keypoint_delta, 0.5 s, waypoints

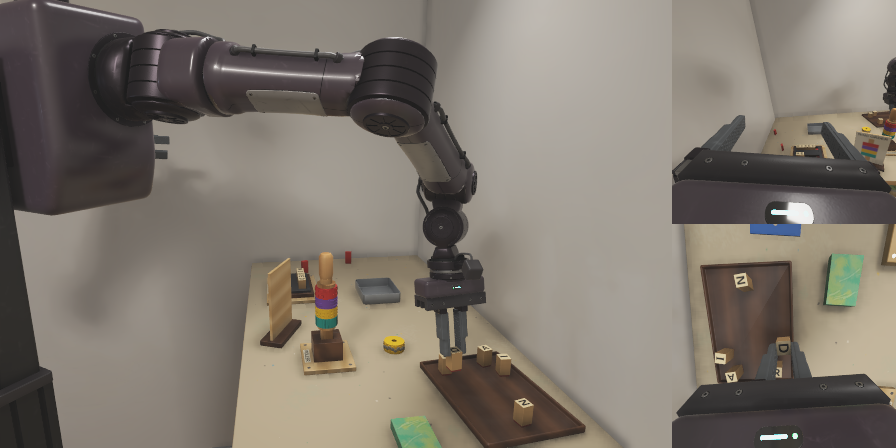R 199 387 721, 6 98 -20, -96 0 -29, 19. L -438 76 1184, 95 7 29, 27 24 -93, 110. Base. Camera 475, 0 23 97, 100 0 0

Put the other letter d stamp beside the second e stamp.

R434464604500500519548500511 L500501501499499500499499500 B500500500
